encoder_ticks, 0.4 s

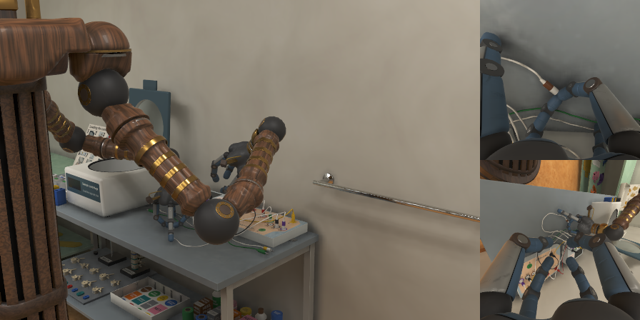R joints 85 49 -82 121 96 -91 -10, 518 -250 272, 0 71 -71, 71 49 50, 44, tips 0 -32 179, 32 0 179, 0 32 179, -32 0 179. L joints 44 56 -106 104 53 -85 24, 569 105 6, 0 0 -100, -74 67 0, 0, tips 0 8 163, 134 0 167, 0 -8 163, -133 0 167. Torso joints 431. Base. Camera -650 -1413 755, 71 66 -24, 68 -73 -1
3018,2607,1113,3422,3135,1007,1934,44,0,-32,179,32,0,179,0,32,179,-32,0,179,2554,2684,845,3232,2648,1081,2323,0,0,8,163,134,0,167,0,-8,163,-133,0,167,431,0,0,2048

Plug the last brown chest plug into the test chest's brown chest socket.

2929,2619,1130,3441,3114,1050,2018,44,0,-32,179,32,0,179,0,31,179,-32,0,179,2556,2701,858,3257,2670,1066,2338,0,0,-10,146,125,0,173,0,18,137,-120,0,175,432,0,0,2048
